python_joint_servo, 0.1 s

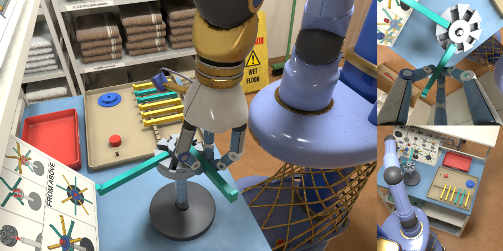R joints -42 17 -11 94 3 64 -161, 454 256 240, 8 5 -100, -98 -20 -9, 7, tips 0 -18 146, 8 5 144, -5 5 146. Torso joints 501. Base. Camera 574 536 585, -23 -72 -66, -95 32 -2
arm.servo_j([-0.730, 0.296, -0.187, 1.646, 0.058, 1.111, -2.814])
arm.gripper.move(0.007)
arm.move_thumb(0.000, -0.018, 0.146)
arm.move_index(0.008, 0.005, 0.144)
arm.move_middle(-0.005, 0.005, 0.146)
torso.move(0.501)
base.move(0.000, 0.000, 0.000)

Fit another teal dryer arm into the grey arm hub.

arm.servo_j([-0.721, 0.302, -0.183, 1.691, 0.070, 1.054, -2.818])
arm.gripper.move(0.000)
arm.move_thumb(0.000, -0.007, 0.142)
arm.move_index(0.001, 0.001, 0.140)
arm.move_middle(0.003, -0.004, 0.140)
